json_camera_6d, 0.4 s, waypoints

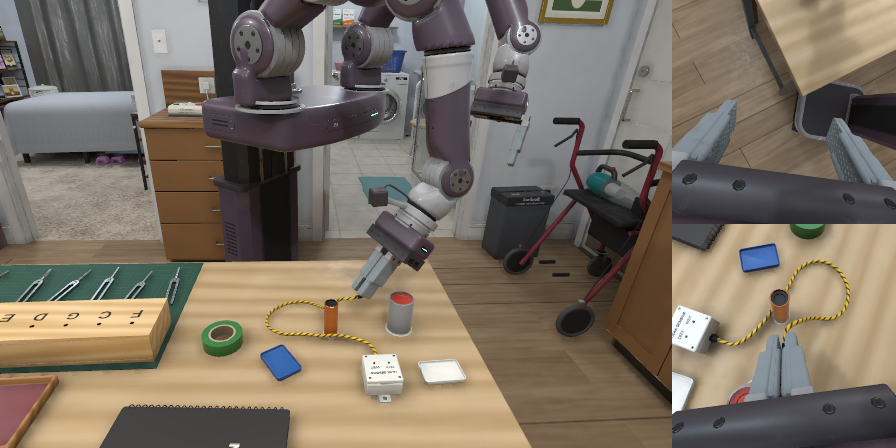R 46 104 657, -59 81 8, -53 -46 71, 5. L 295 -139 801, -27 96 9, -85 -28 46, 94. Camera 438, 3 -91 -42
{"right": {"position": [0.046, 0.104, 0.657], "rotation": [-0.612, -0.377, -0.695, -0.530, -0.457, 0.714], "gripper": 0.005}, "left": {"position": [0.295, -0.139, 0.801], "rotation": [-0.461, -0.050, -0.886, -0.845, -0.280, 0.455], "gripper": 0.094}}

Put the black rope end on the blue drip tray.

{"right": {"position": [0.022, 0.137, 0.595], "rotation": [-0.660, -0.470, -0.586, -0.402, -0.438, 0.804], "gripper": 0.000}, "left": {"position": [0.295, -0.139, 0.801], "rotation": [-0.461, -0.050, -0.886, -0.845, -0.280, 0.456], "gripper": 0.094}}
